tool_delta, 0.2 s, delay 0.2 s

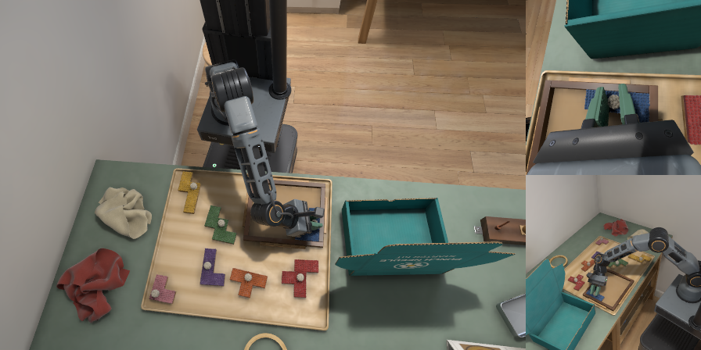R 97 1018 325, 73 68 7, 10 0 -100, 19. Base. Camera 1066, -5 90 43, 100 6 0

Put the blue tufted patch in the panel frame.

R499500501500500500515 B500500500
